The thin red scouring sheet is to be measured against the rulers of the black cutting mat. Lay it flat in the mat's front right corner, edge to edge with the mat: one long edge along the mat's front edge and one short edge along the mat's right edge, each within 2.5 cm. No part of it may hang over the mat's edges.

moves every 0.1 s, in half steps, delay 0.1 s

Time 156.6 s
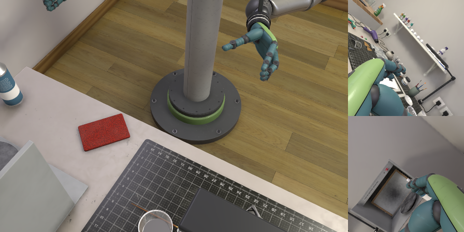C555 R417671483526493404403494475096t515488623i521606624m504606625r487607622l472604602e450672616 L547653399429501430430507571096t515512623i521394624m504394625r487393622l472396602e626674503

hold
Lm500502500
Li498500500m500519499r500511501l500502501
Li496500500m500544485r500542494l502524507
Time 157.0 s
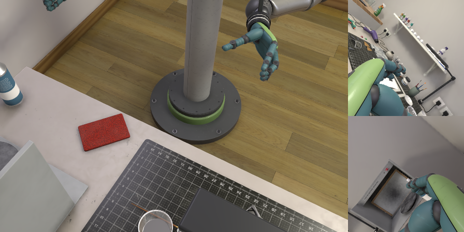C555 R417671483526493404403494475096t515488623i521606624m504606625r487607622l472604602e450672616 L547653399429501430430507571096t515512623i521394624m504395625r487393622l472396602e626674503

Li495500500m502555462r502563467l506554496
Lm502541456r503551448l507561468
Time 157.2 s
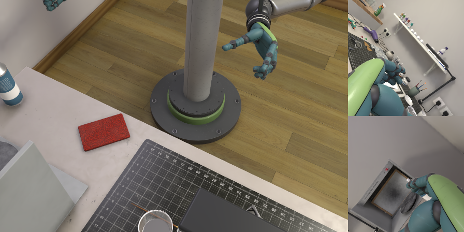C555 R417671483526493404403494475096t515488623i521606624m504606625r487607622l472604602e450672616 L547653399429501430430507571086t515512623i518395624m504428617r487423620l473411608e626674503

Li498500500m502518469l505539455
Ll501511465
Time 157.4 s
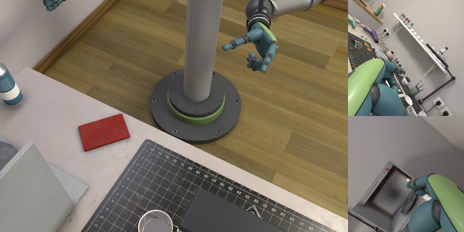C555 R417671483526493404403494475096t515488623i521606624m504606625r487607622l472604602e450672616 L547653399429501430430507571071t515512623i516396624m506456581r490460575l479462577e626674503

Lm500501494l500499484
Lm500500495r500499495
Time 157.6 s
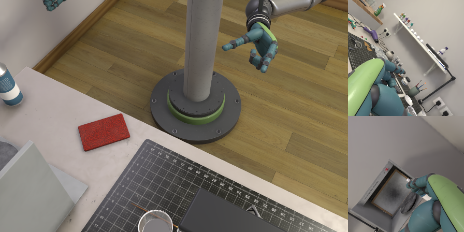C555 R417671483526493404403494475096t515488623i521606624m504606625r487607622l472604602e450672616 L547653399429501430430507571072t515512623i516395624m506457578r490461571l478461563e626674503

Ll501499497
L496498498498502501500
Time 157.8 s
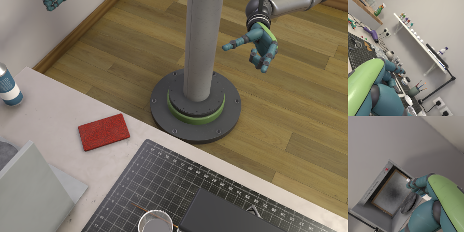C555 R417671483526493404403494475096t515488623i521606624m504606625r487607622l472604602e450672616 L547653399429501430430507571072t515512623i515395624m506457575r490460568l478461561e626674503

L490496497494502502500l500500499
L483492497492504503500
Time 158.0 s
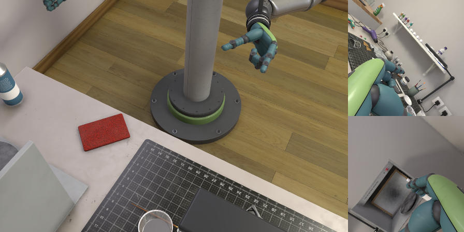C555 R417671483526493404403494475096t515488623i521606624m504606625r487607622l472604602e450672616 L547652399428499430430508571072t515512623i515395624m506457574r490460566l479461560e626674502

L476490498489508505500e487508492
L469490498485510506500e483510490
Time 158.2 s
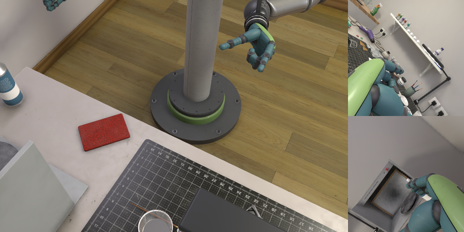C555 R417671483526493404403494475096t515488623i521606624m504606625r487607622l472604602e450672616 L544651398427495432432509573072t515512623i515395624m506457574r490460566l478461560e624676502

L459490498485514506500
L448488500484518505500
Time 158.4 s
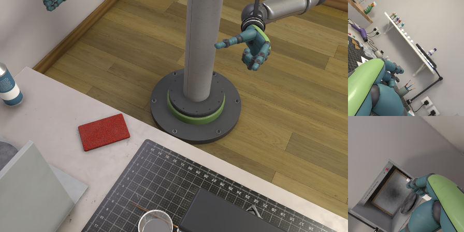C555 R417671483526493404403494475096t515488623i521606624m504606625r487607622l472604602e450672616 L541650398425490435434512575072t515512623i515395624m506457574r490460566l478461560e623676501

L438492503484522505500
L429496507484524505500e462516485
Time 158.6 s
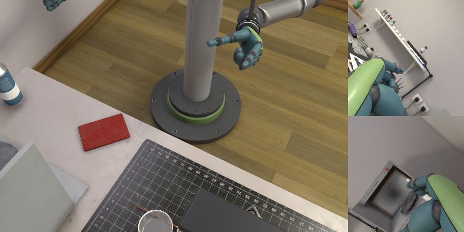C555 R417671483526493404403494475096t515488623i521606624m504606625r487607622l472604602e450672616 L535648399420485441440515578072t515512623i515394624m506457574r490460566l478461560e619678500

L417502511484528502500e459516480
L405510515488532497500e454516481
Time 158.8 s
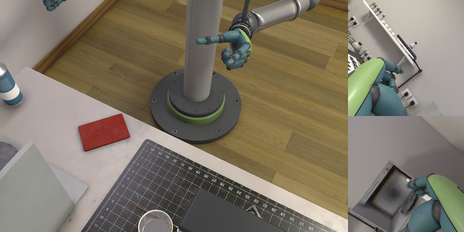C555 R417671483526493404403494475096t515488623i521606624m504606625r487607622l472604602e450672616 L526648400415481451447520583072t515512623i515394624m506457574r490460566l478461560e615680499

L395518519490536493500e450516479
L388528522495540489500e446514477
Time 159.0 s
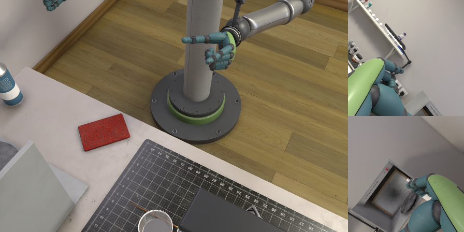C555 R417671483526493404403494475096t515488623i521606624m504606625r487607622l472604602e450672616 L515649402410480462458524588072t515512623i515394624m506457574r490460566l478461560e610682496

L383540526498540484500e444512477
L376552530504540478500e440510475
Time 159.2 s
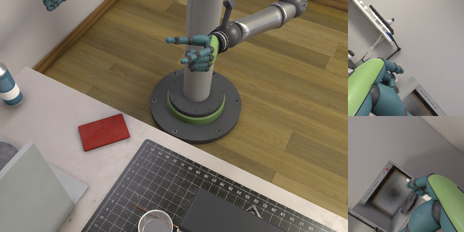C555 R417671483526493404403494475096t515488623i521606624m504606625r487607622l472604602e450672616 L502653405404484477473527592072t515512623i515394624m506457574r490460566l478461560e604684494

L375564529510538473500e437508471
L379574528512534469500e433504472
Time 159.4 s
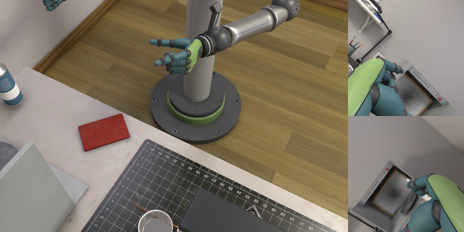C555 R417671483525493404403494475096t515488623i521606624m504606625r487607622l472604602e450672616 L488659409401492491489527596072t515512623i515394624m506457574r490460566l478461560e598685491

L387582525515530462500e431502473
L396586521518524457500e431498473
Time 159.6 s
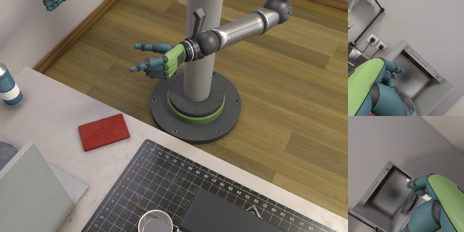C555 R417671483525493404403494475096t515488623i521606624m504606625r487607622l472604602e450672616 L475668413400504503504522597072t515512623i515394624m506457574r490460566l478461560e590685488

L407590515522516455500e431496473
L420588509520508453500e431492473
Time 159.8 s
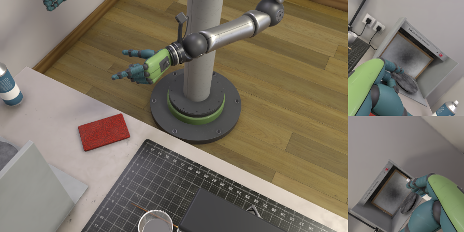C555 R417671483525493404403494475096t515488623i521606624m504606625r487607622l472604602e450672616 L462681416404523514517511598072t515512623i515394624m506457574r490460566l478461560e580685483

L431584500518500453500e432488475
L445576493515492452500e434486476
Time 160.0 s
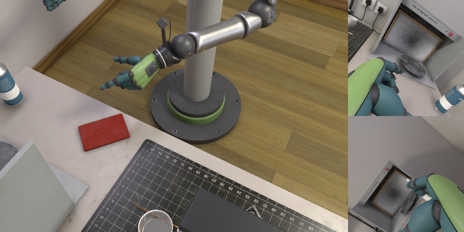C555 R417671483525493404403494475096t515488623i521606624m504606625r487607622l472604602e450672616 L456688416408535517519503598072t515512623i515394624m506457574r490460566l478461560e576684481

L461564484512486455500e438484479
L472552476507480458500e440480479
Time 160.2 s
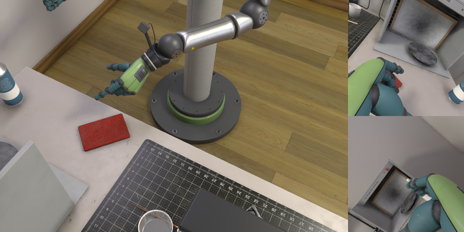C555 R417671483525493404403494475096t515488623i521606624m504606625r487607622l472604602e450672616 L451697415414549516515495599072t515512623i515394624m506457574r490460566l478461560e569682479

L482540471502476462500e445480478
L489526468499472464500e449478480
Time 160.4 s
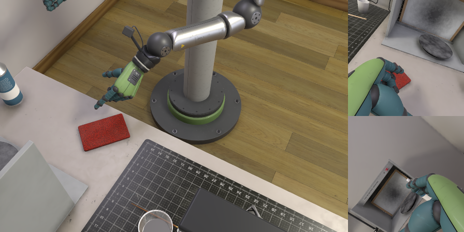C555 R417671483525493404403494475096t515488623i521606624m504606625r487607622l472604602e450672616 L449703412422561511506491599072t515512623i515394624m506457574r490460566l478461560e562680476

L495514466495470469500e452478485
L500504466492472476500e458480486
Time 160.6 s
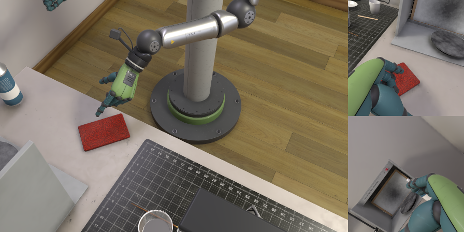C555 R417671483526493404403494475096t515488623i521606624m504606625r487607622l472604602e450672616 L448706407431573500492492599072t515512623i515394624m506457574r490460566l478461560e554677473

L504494468489472481500e465480489
L505488469488474484500e469482491
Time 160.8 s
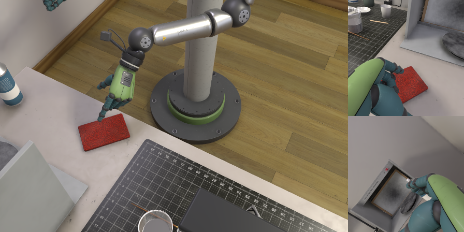C555 R417671483526493404403494475096t515488623i521606624m504606625r487607622l472604602e450672616 L449706404436577493484496599072t515512623i515394624m506457574r490460566l478461560e552676473

L504486475488478487500e473484493
L504484478489482491500e476486495
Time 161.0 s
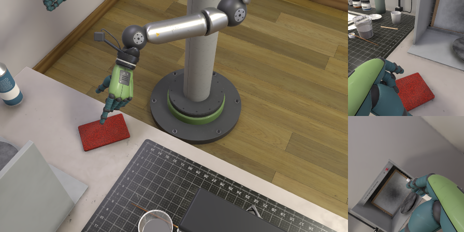C555 R417671483526493404403494475096t515488623i521606624m504606625r487607622l472604602e450672616 L449705401442579483474501597072t515512623i515394624m506457574r490460566l478461560e549674472

L504484485491486494500e482490496
L503490490495490496500e488492497
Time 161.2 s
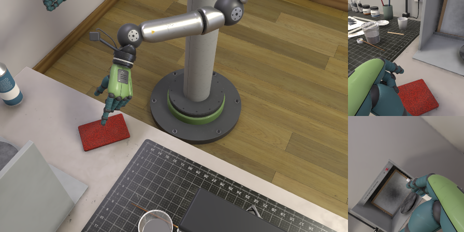C555 R417671483526493404403494475096t515488623i521606624m504606625r487607622l472604602e450672616 L450703398445580477469506595072t515512623i515394624m506457574r490460566l478461560e546672471

L503494493496494498500
hold
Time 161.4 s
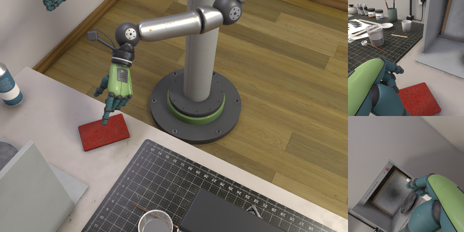C555 R417671483526493404403494475096t515488623i521606624m504606625r487607622l472604602e450672616 L450702397447581473465508594072t515512623i515394624m506457574r490460566l478461560e545671471

hold
hold
L498518497502500499500
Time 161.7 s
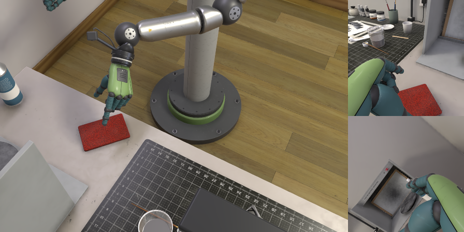C555 R417671483526493404403494475096t515488623i521606624m504606625r487607622l472604602e450672616 L451702397447580473465509593072t515512623i515394624m506457574r490460566l478461560e545671470

L496536491504498495500e491488487
L495550486504498495500e489480478
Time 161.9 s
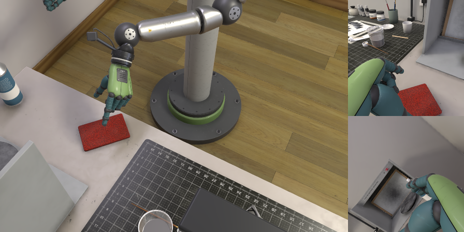C555 R417671483526493404403494475096t515488623i521606624m504606625r487607622l472604602e450672616 L450703397448581473465509593072t515512623i515394624m506457574r490460566l478461560e544671470

L498556487504500495500e488478477
L500556490505500494500e488480479
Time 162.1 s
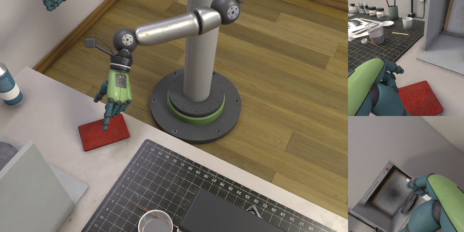C555 R417671483526493404403494475096t515488623i521606624m504606625r487607622l472604602e450672616 L450708395450582474464508593072t515512623i515394624m506457574r490460566l478461560e543669468

L500548493504500495500e485480483
L500536493503500498500e489484488
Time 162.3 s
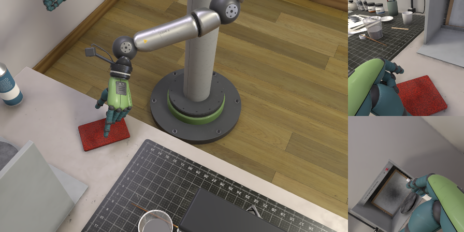C555 R417671483526493404403494475096t515488623i521606624m504606625r487607622l472604602e450672616 L450715394452584475465507593072t515512623i515394624m506457574r490460566l478461560e542667466

L503524490e493488490
L503518493
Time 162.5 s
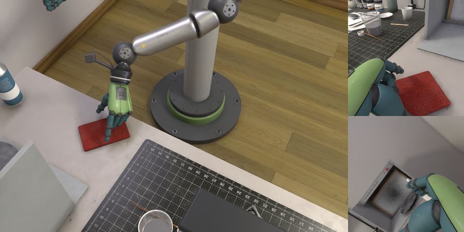C555 R417671483526493404403494475096t515488623i521606624m504606625r487607622l472604602e450672616 L450720393452585476465507593072t515512623i515394624m506457574r490460566l478461560e540664464

L504514495
L500512497508500504500
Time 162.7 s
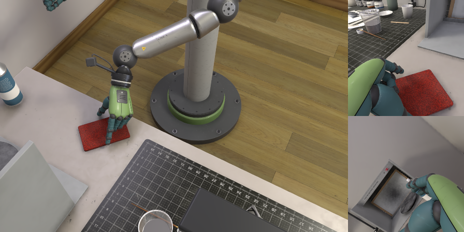C555 R417671483526493404403494475096t515488623i521606624m504606625r487607622l472604602e450672616 L450721393452585476465507593072t515512623i515394624m506457574r490460566l478461560e540664464

L500512497515500507500
L500506497512500503500
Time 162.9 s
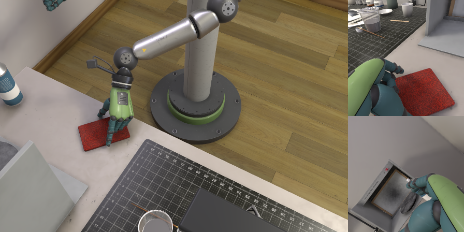C555 R417671483526493404403494475096t515488623i521606624m504606625r487607622l472604602e450672616 L450723392451585478464504593072t515512623i515394624m506457574r490460566l478461560e540664464

L502502499
hold
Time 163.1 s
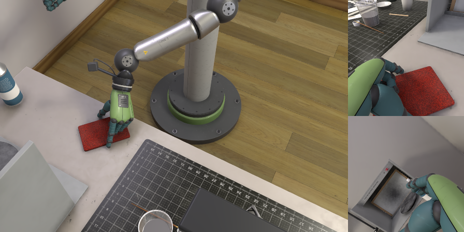C555 R417671483526493404403494475096t515488623i521606624m504606625r487607622l472604602e450672616 L450723392450585482464499593072t515512623i515394624m506457574r490460566l478461560e539664464

hold
L500504500
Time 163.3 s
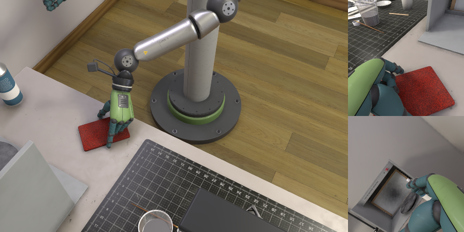C555 R417671483526493404403494475096t515488623i521606624m504606625r487607622l472604602e450672616 L450723392450585482464498593072t515512623i515394624m506457574r490460566l478461560e539663463

L500506500
hold
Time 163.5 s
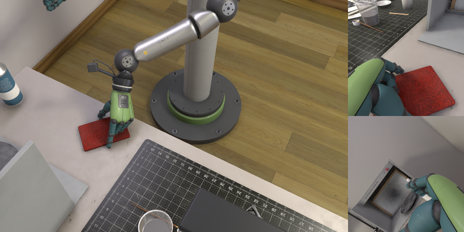C555 R417671483526493404403494475096t515488623i521606624m504606625r487607622l472604602e450672616 L450724392450585482464499593072t515512623i515394624m506457574r490460566l478461560e539663464

hold
L500506500
L500508500
hold
Li499500500
hold
Lt499499500
Lt499496501i499503501
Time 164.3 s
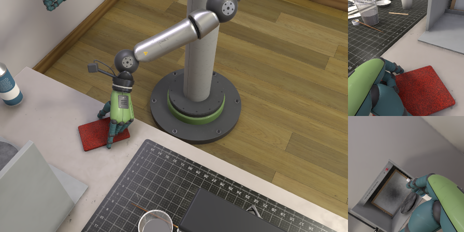C555 R417670483526493404403494475096t515488623i521606624m504606625r487607622l472604602e450672616 L450724392450585482465498593073t516513623i515394624m506457574r490460566l478461560e539663464

L501502502497498500500t499491502i499508502
L502496503496496498500t499485502i500511502
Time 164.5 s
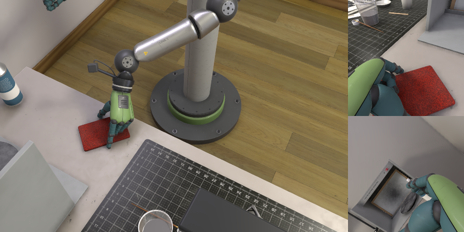C555 R417670483526493404403494475096t515488623i521606624m504606625r487607622l472604602e450672616 L450724392450585482465498593072t516513623i515395624m506457574r490460566l478461560e539663464

Lt499484501i500511501
Lt499496501i500501501
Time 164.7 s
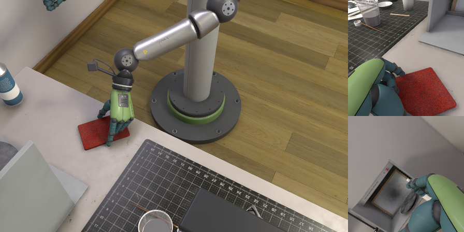C555 R417671483526493404403494475096t515488623i521606624m504606625r487607622l472604602e450672616 L451723393451585481463500593063t516506624i515401625m506457574r490460566l478461560e539664464

Lt499496502i500504502m500500498r500500498l501500498
Li500507502m500500497r500500497
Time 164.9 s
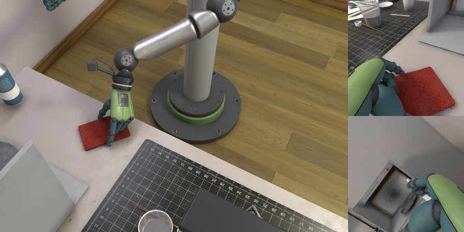C555 R417671483526493404403494475096t515488623i521606624m504606625r487607622l472604602e450672616 L451723393451585481463500593062t517505624i515399625m506457574r490460566l478461560e539664464

L504504502499508498500t498495500i500509501m500500497r500500497l501500497
L508502504499516498500t498494500m500500497r500500497
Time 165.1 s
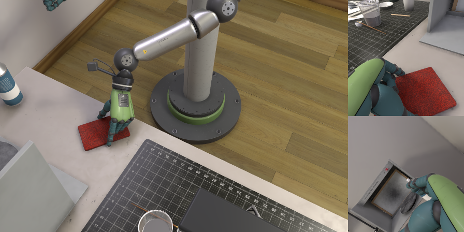C555 R417671483526493404403494475096t515488623i521606624m504606625r487607622l472604602e450672616 L451723393451585481464500593063t517507625i515401626m506457572r490460564l479461558e539664464

L516502505500522500500
L519502509498528501500t497493501i501505501m500500498r500499498l500499498
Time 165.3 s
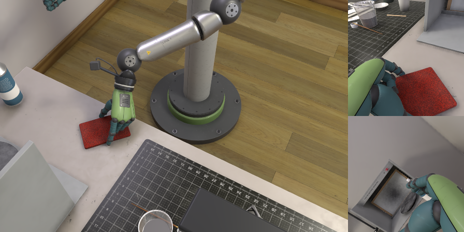C555 R417671483526493404403494475096t515488623i521606624m504606625r487607622l472604602e450672616 L452723393450585484470500595063t517507624i515402625m506457570r490460563l479461557e542665463

L521502512497534500500
L521502512499534498500
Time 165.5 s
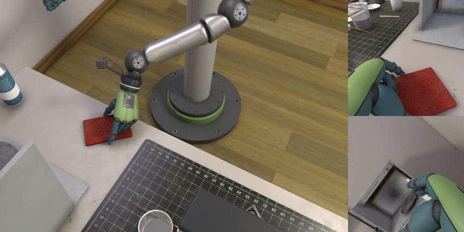C555 R417671483526493404403494475096t515488623i521606624m504606625r487607622l472604602e450672616 L454723395448585491484501599063t517507624i515402625m506457569r490459561l479460555e551668461

L523504511500534500500e557500476
L520504510500534500500
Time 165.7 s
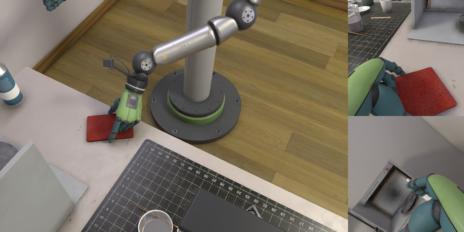C555 R417671483526493404403494475096t515488623i521606624m504606625r487607622l472604602e450672616 L456723396447585496493500600063t518507624i516401625m506457569r490459561l479460555e554668461

L520502510499534498500t495493501
L520502510499534498500
